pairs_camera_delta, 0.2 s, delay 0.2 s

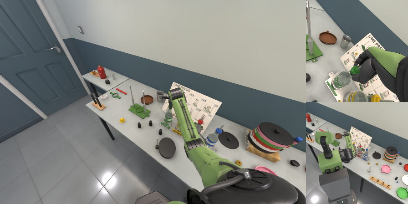R 133 29 769, 0 73 69, 22 -67 71, 23, tips 14 27 124, 23 66 125, 5 65 125, -10 43 55. Base. Camera 783, 0 -73 -69

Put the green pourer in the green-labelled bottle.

position x=+1 y=+10 z=+10 grip=-15 thumb thumb_x=+2 thumb_y=+32 thumb_z=-13 index index_x=-2 index_y=-18 index_z=-6 middle middle_x=+0 middle_y=-16 middle_z=-8 ring ring_x=+0 ring_y=+0 ring_z=+0 | base forward=+0 left=+0 turn_left=+0.0
